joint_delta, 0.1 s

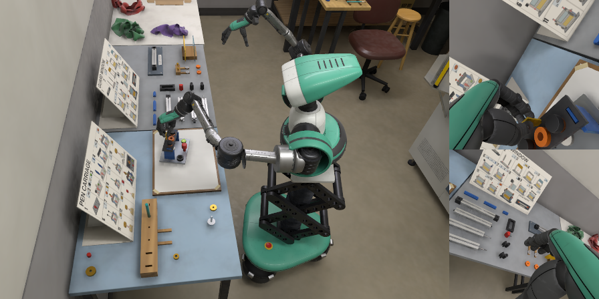R joints 126 93 -71 105 -87 98 -168, 404 -459 329, 0 1 -100, 100 0 0, 96, tips 15 -12 123, 21 106 124, 4 106 125, -13 107 122, -28 104 102. L joints 102 11 -89 71 49 -85 57, 658 22 113, 5 28 -96, -100 -1 -5, 0, tips 15 -41 124, 23 -54 126, 6 -54 125, -10 -42 56, -22 -41 51. Torso joints 198. Base. Camera 331 1164 1286, 3 -68 -73, -99 -12 6

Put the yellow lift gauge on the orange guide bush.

L496502498503497502504500t501486495i498508497m500506497r500500501l500500500 B500500500
